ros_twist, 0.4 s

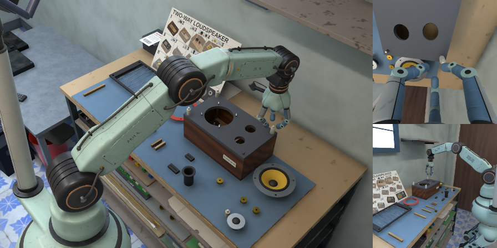R 633 -148 200, 3 -2 -100, 93 -37 4, 28, tips 0 -22 146, 19 11 146, -19 11 146. Base. Camera -233 -644 1115, 49 52 -70, 73 -68 0

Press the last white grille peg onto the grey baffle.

twist: {linear: {x: -0.216, y: -0.052, z: -0.051}, angular: {x: 0.03, y: 0.00, z: -1.05}}
gripper: {position: 0.028}
thumb: {thumb_x: 0.000, thumb_y: 0.000, thumb_z: 0.000}
index: {index_x: 0.000, index_y: 0.000, index_z: 0.000}
middle: {middle_x: 0.000, middle_y: 0.000, middle_z: 0.000}
cmd_vel: {linear: {x: 0.000, y: 0.000}, angular: {z: 0.000}}
